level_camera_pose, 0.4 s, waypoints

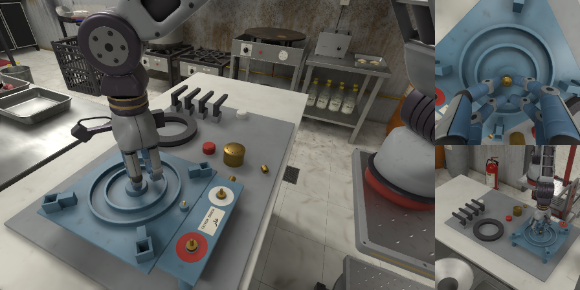R -135 327 332, 0 100 -1, -50 1 86, 18, tips 18 -17 146, 18 17 146, -18 11 144, -18 -8 143. Base. Camera 417, 3 59 80, 100 -4 0
R466582333500600499450501586018t500500500i500500500m500500500r500500500 B500500500

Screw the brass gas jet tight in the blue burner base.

R463582335500600500400500510019t500501500i500500501m500507502r500492502
